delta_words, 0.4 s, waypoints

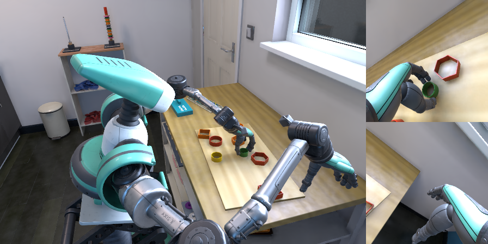R 359 502 505, 0 100 0, 97 0 25, 96, tips 15 -12 123, 21 106 124, 4 106 125, -13 107 122, -28 104 102. L 236 662 883, 0 100 -1, -88 0 -48, 43, tips 15 -18 124, 24 -76 126, 6 -75 125, -10 -40 66, -21 -39 60. Base. Camera 696, -2 50 87, 100 5 0

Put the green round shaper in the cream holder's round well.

R right 0 L down 2 ccw 1 close 12t500496500i500508500m500506500r500500500l501500500 B500500500
